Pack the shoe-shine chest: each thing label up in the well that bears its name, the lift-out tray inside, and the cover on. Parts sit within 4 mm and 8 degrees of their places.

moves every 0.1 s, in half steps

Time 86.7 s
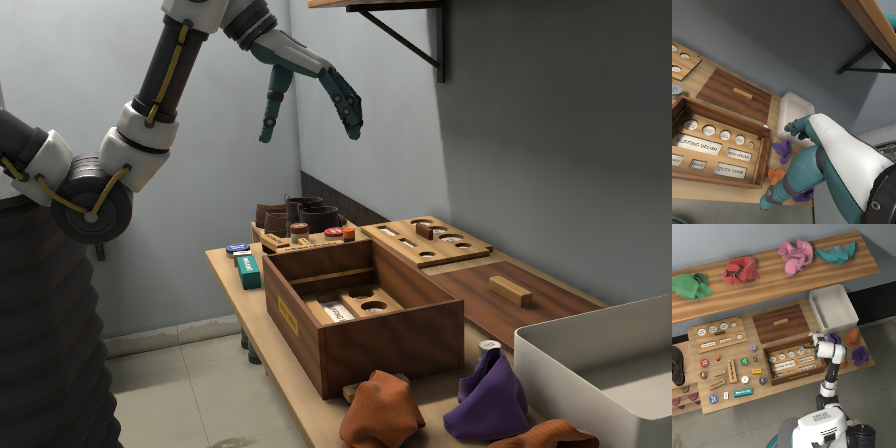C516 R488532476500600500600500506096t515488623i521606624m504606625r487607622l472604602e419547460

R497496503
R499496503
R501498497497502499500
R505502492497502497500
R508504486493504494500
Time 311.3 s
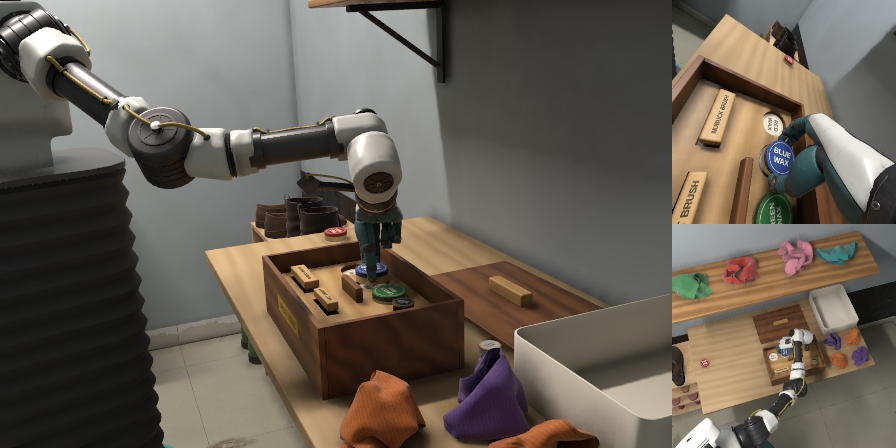C516 R509596515502600501505499600049t515515624i524579626m507578625r490543556l478542550e432538502

R496502501
R496506501
R497508503
R496508501t502514498i499494499m500491497
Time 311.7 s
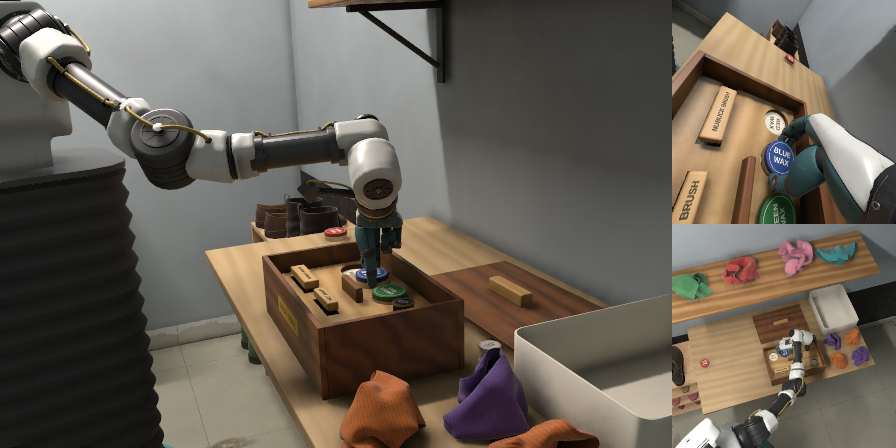C516 R509599515502600501505499600049t515515624i524579626m507578625r490543556l478542550e433539503

R496506500
hold
hold
Rt500511499i499495500m500494499
Rt500504500i500498500m500498500
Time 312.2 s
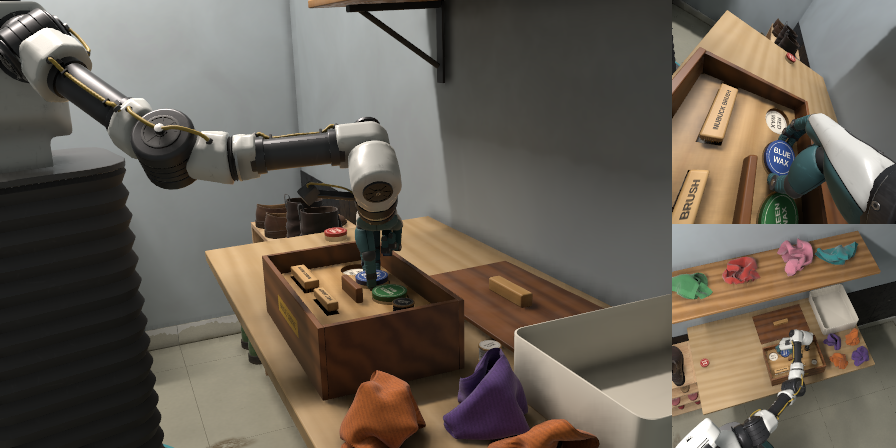C516 R509600515502600501505499600049t516514624i524578625m507578625r490543556l478542550e433539504

Rt500499500i500501500m500501500
Rt500497500i500503500m500503500
Rt500495500i500505500m500505500
Rt500495500i500506500m500505500r500500503l500499504
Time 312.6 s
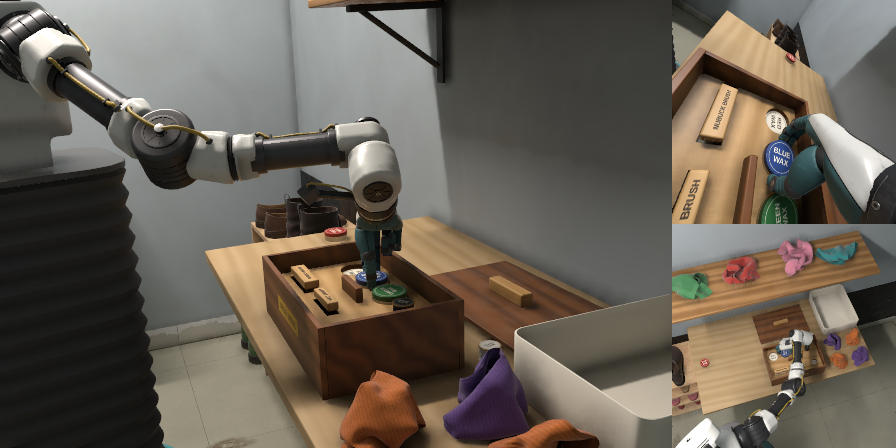C516 R509600515502600501505499600053t516513624i524580625m507581625r490543556l478542550e433539504

Rt499495500r500499504l500499503
Rt499496500i500504500r500498507l501498506
R496496501t499496500i500501500r500499504l501499503
R495484504i500499500r500501504
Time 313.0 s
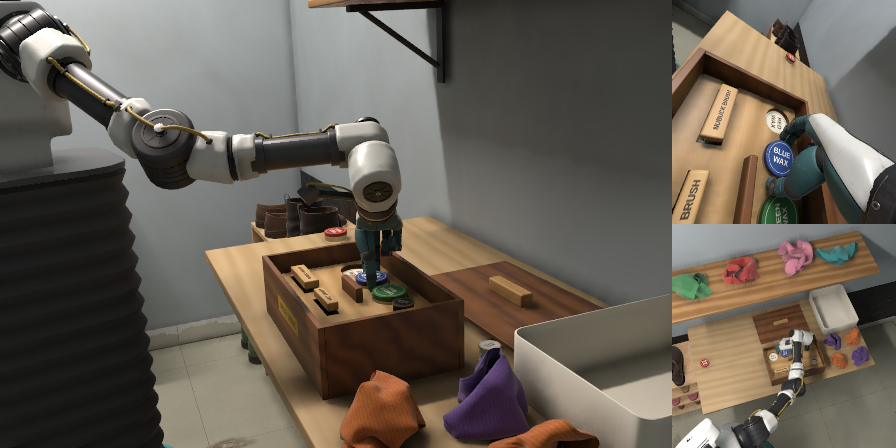C516 R509600515502600501505499600063t515508624i524586625m507585625r490541562l478540556e433539504

R495470508r500500502l500500502
R494456519500502500500t500501500r500500502
R492450535500504500500t500502500
R489450557500506500500r500500501l501500502
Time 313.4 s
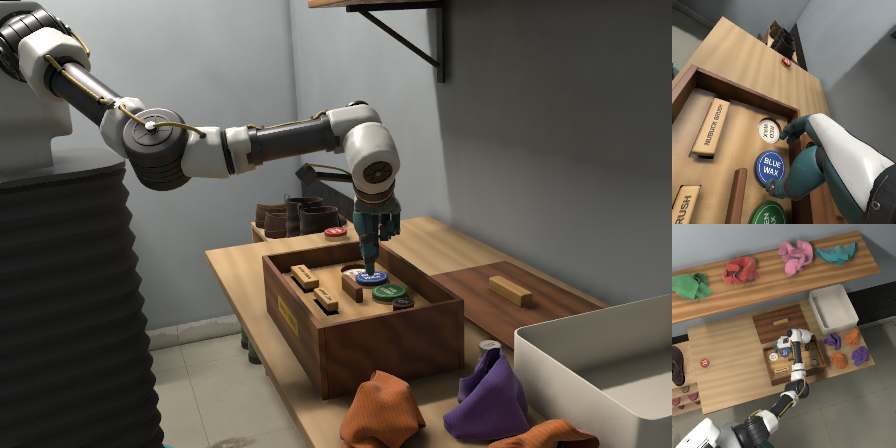C516 R508592519502600500506500600063t515507624i524585625m507585625r490541564l478539558e430538499

R487458580500508500500t500502500r500499501
R484468595501508502500
R484478604503510501500r500499501
R484486606502510499500
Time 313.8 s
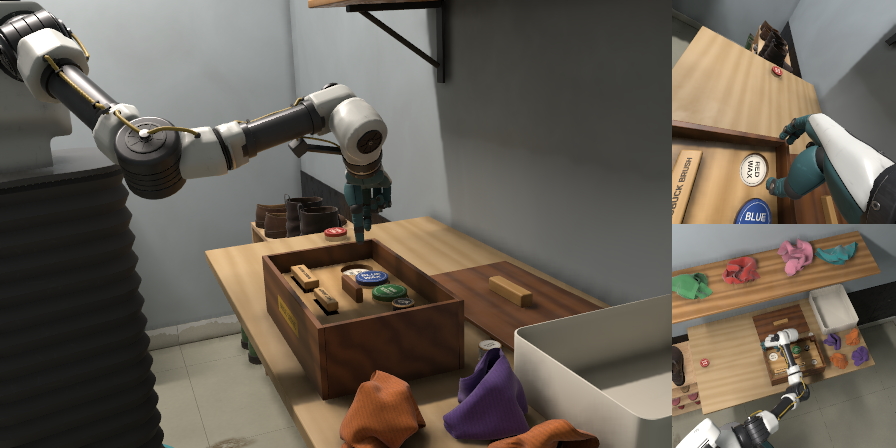C516 R506586536501600500512500599061t515509624i524585625m507585625r490540565l479539559e427542499

R484492606500508500500
R486496606500508500500
R486496606500510500500
R484496606500510500500
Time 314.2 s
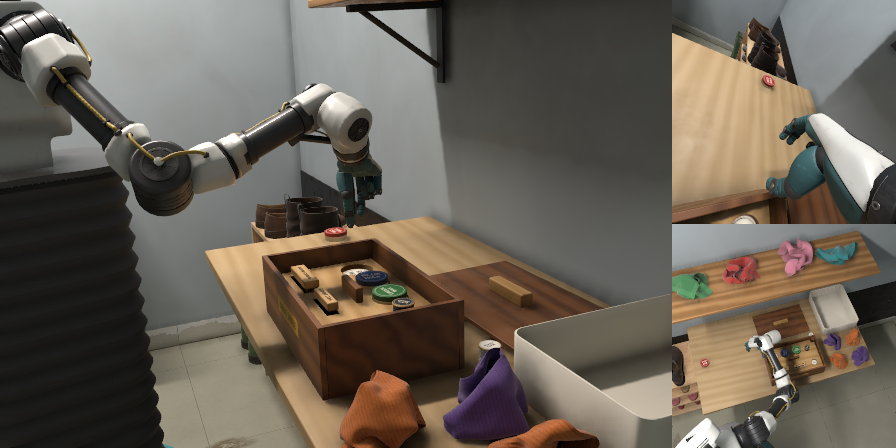C516 R503585562501600500520500598061t515509624i524585625m507585625r490540566l479539559e427553513

R484496606500510500500
R484496606500510500500
R484496606500510500500
R484496606500510500500
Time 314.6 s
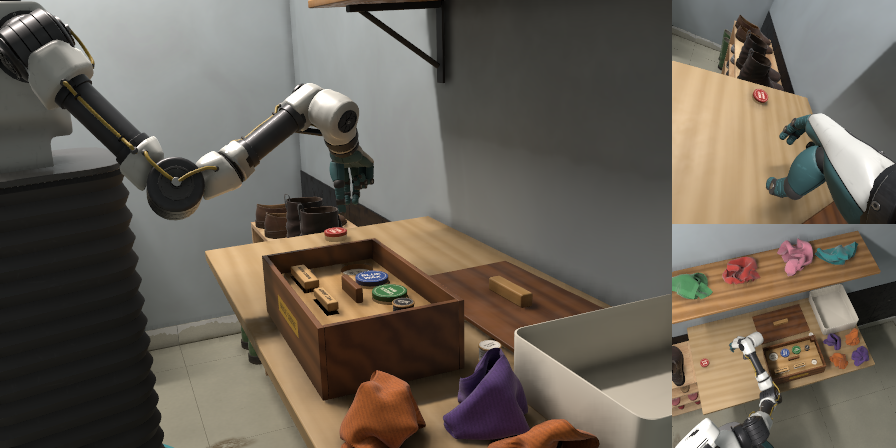C516 R500585585500600500527499596061t515509624i524585625m507585625r490540566l479539559e426562535

R482498607500508500500
R484498606499508498500
R484498604499510498500
R484502604500510500500
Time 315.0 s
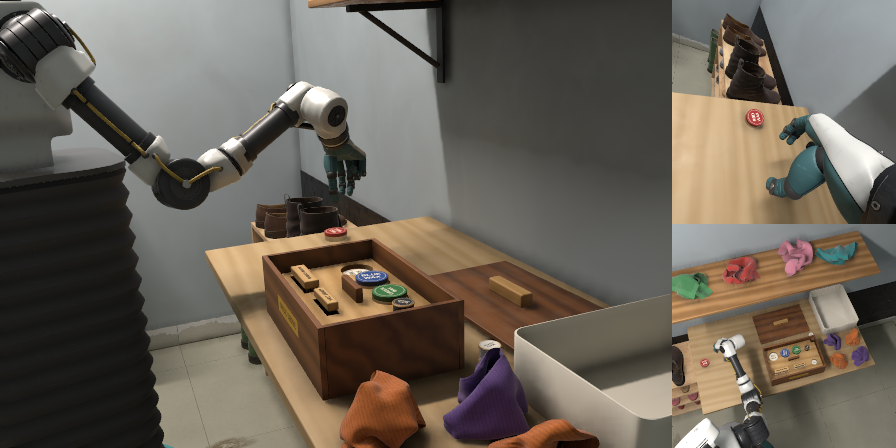C516 R498585606500600500533500594061t515509624i524585625m507585625r490540566l479539559e422564558

R484508604500510500500
R485520602499508498500
R485534597499508498500
R487552580500508500500
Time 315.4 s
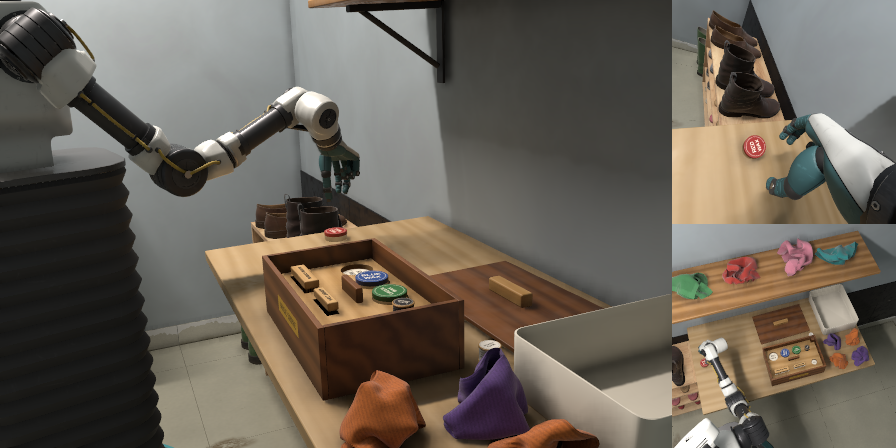C516 R494590631500600500540500592061t515509624i524585625m507585625r490540566l479539559e417560577

R490564559500506500500
R494564534
R496554517501502497500
R498532505
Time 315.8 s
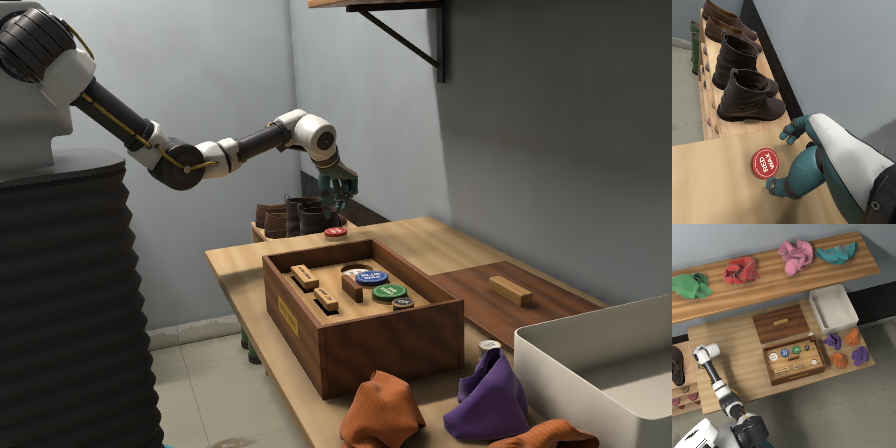C516 R493604640499600500543501590061t515509624i524585625m507585625r490540566l479539559e414559582

hold
hold
hold
R496506500t500496500i500503500m500504500
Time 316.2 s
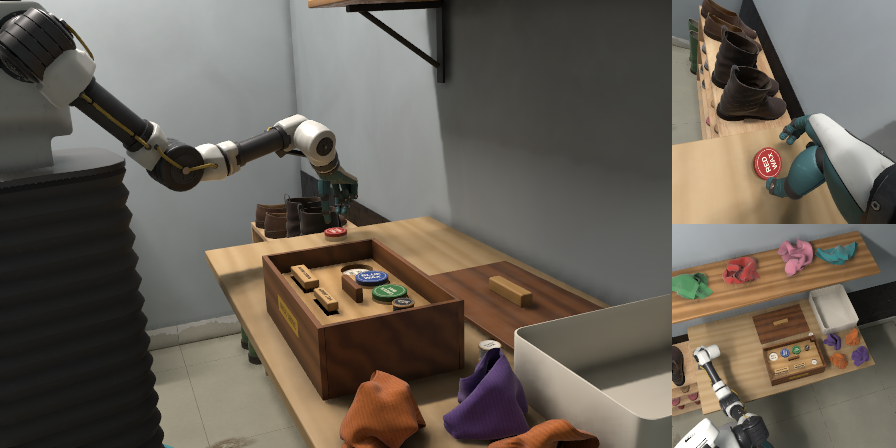C516 R493605640500600500543500590061t515509624i524585625m507585625r490540566l479539559e414559582

R496514500
R497516499t500497500
R497514499
R496516500
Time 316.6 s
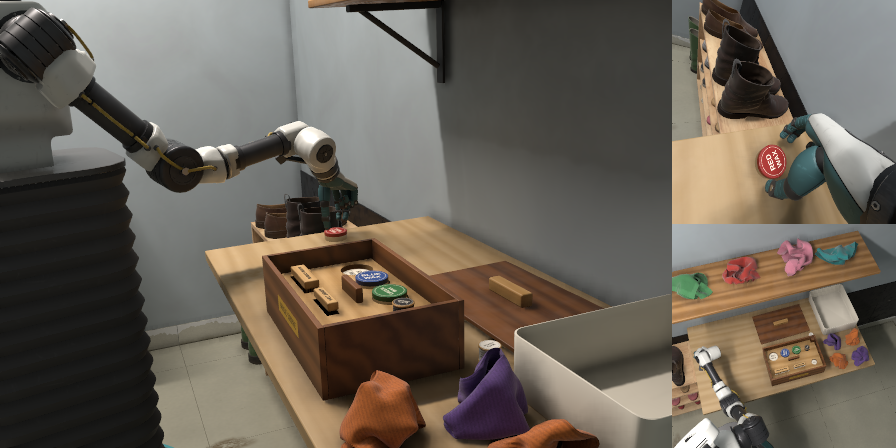C516 R493610640500600500543500590068t515506624i524588625m507589625r490540566l479539559e414560582

R496516501
R498516501
R498514501
R497514499
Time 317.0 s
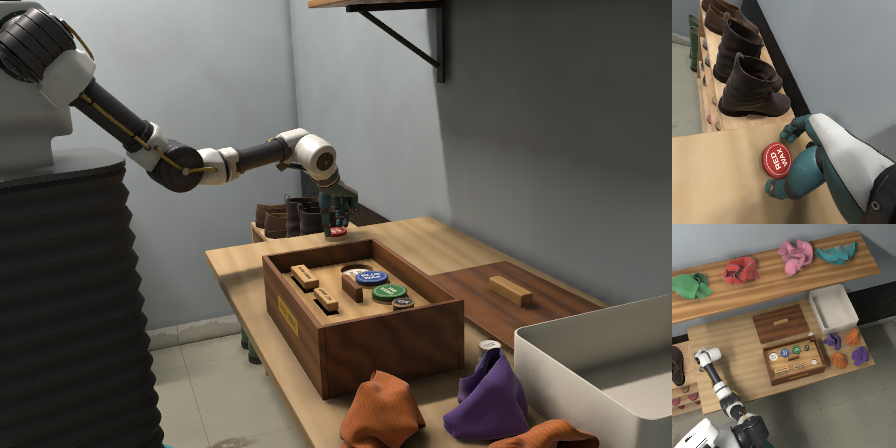C516 R493614640500600500543500590068t515506624i524588625m507589625r490540566l479539559e414560581

R497514499
R498508501
hold
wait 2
Rt500513500i500488500m500488500
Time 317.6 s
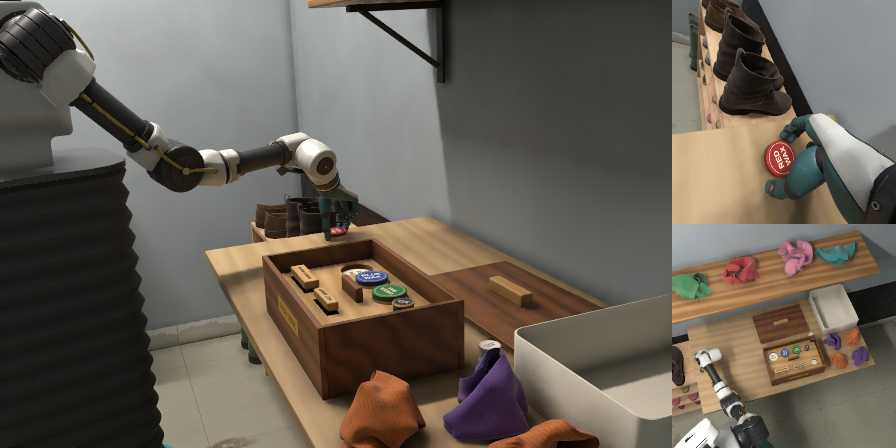C516 R493616640500600500543500590068t515506624i524588625m507589625r490540566l479539559e414559581

hold
Rt500512500i500489500m500488500
Rt500501500i499501500m500501500
Rt501507499i499499499m499500499r500500498l500500498
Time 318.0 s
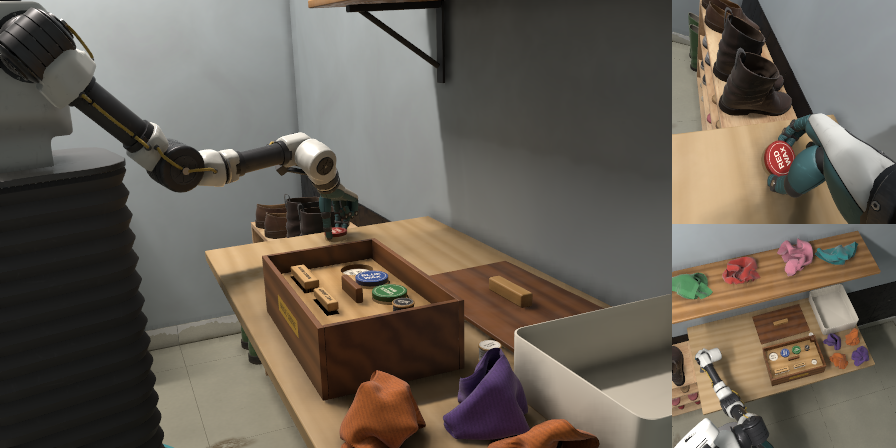C516 R493616640500600500543500590052t515513625i524580626m507580625r490540566l479539559e414559581

Rt501513498i499497499m499497498r500500497
R497488499i499494500m500495499l501500497
R497472499t500513498i499490499m500491499r500500497
R497452499r500500497l501501498
